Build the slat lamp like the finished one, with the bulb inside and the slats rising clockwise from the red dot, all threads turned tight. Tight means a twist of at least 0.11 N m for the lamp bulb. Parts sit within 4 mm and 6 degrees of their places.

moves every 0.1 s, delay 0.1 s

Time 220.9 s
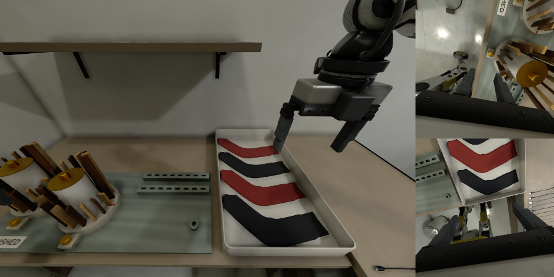C536 R551545306500600500600500499110e612502269 L390573284500600500500500600040e373541218

done
